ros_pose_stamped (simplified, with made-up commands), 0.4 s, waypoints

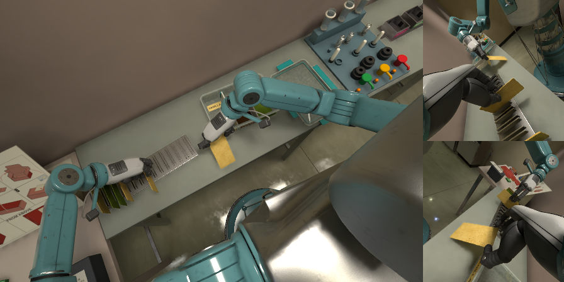R 369 121 81, 1 -1 -100, -11 99 -1, 33, tips 15 14 109, 16 80 110, 6 44 67. L 360 365 89, 1 -13 -99, -13 98 -13, 0, tips 15 -41 124, 21 -55 126, 4 -56 125. Base. Camera 134 204 786, 32 -9 -94, -40 -91 -5
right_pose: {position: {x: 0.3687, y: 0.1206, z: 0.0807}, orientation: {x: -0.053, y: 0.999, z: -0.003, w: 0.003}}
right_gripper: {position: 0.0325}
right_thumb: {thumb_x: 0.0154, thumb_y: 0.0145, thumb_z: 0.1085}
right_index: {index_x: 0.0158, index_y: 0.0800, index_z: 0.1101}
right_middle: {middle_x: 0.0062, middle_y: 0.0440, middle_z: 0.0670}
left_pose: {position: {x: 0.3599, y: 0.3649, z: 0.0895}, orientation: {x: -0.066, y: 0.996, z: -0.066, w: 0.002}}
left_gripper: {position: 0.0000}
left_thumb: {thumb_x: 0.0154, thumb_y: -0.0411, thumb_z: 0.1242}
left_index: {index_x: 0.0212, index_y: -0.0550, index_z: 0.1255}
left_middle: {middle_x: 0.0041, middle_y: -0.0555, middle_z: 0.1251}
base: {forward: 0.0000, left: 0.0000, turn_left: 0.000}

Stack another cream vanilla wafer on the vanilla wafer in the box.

right_pose: {position: {x: 0.4085, y: 0.1004, z: 0.1469}, orientation: {x: -0.038, y: 0.999, z: -0.006, w: 0.000}}
right_gripper: {position: 0.0176}
right_thumb: {thumb_x: 0.0152, thumb_y: 0.0175, thumb_z: 0.1079}
right_index: {index_x: 0.0154, index_y: 0.0764, index_z: 0.1096}
right_middle: {middle_x: 0.0062, middle_y: 0.0440, middle_z: 0.0662}
left_pose: {position: {x: 0.3375, y: 0.2750, z: 0.0856}, orientation: {x: -0.053, y: 0.983, z: -0.178, w: 0.006}}
left_gripper: {position: 0.0003}
left_thumb: {thumb_x: 0.0153, thumb_y: -0.0459, thumb_z: 0.1230}
left_index: {index_x: 0.0209, index_y: -0.0523, index_z: 0.1247}
left_middle: {middle_x: 0.0042, middle_y: -0.0547, middle_z: 0.1247}
base: {forward: -0.0002, left: -0.0001, turn_left: 0.000}
